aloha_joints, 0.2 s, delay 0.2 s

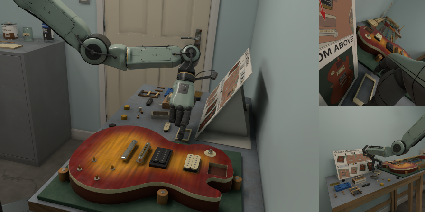R joints 30 42 53 -37 -103 98, 560 -426 32, -1 0 -100, -70 -71 0, 67, tips 19 -3 149, 19 115 150, 8 52 90, -14 48 79. Torso joints 693. Base. Camera 8 -1155 498, 48 79 -39, 86 -50 5
[0.531, 0.731, 0.921, -0.641, -1.791, 1.717, 0.59, 0.019, -0.003, 0.149, 0.019, 0.115, 0.150, 0.008, 0.052, 0.090, -0.014, 0.048, 0.079, 0.693, 0.000, 0.000, 0.000]

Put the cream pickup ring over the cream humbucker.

[0.533, 0.737, 0.864, -0.635, -1.747, 1.747, 0.58, 0.020, -0.003, 0.149, 0.020, 0.115, 0.150, 0.008, 0.053, 0.089, -0.014, 0.049, 0.079, 0.693, 0.000, 0.000, 0.000]
